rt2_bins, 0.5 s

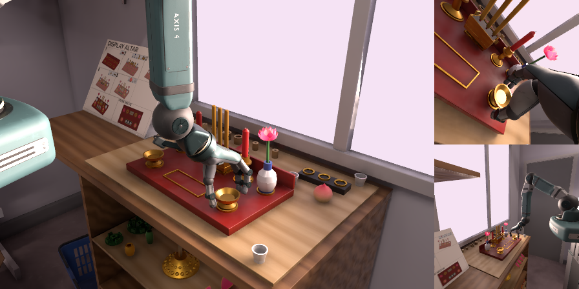R 434 -237 62, -2 -16 -99, 93 -37 4, 68, tips 15 5 124, 24 88 125, 7 88 125. Base. Camera -196 -553 509, 80 43 -42, 48 -88 1

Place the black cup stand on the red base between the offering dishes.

0 128 126 145 128 128 128 75 128 128 128 128 128 128 128 128 128 128 128 128
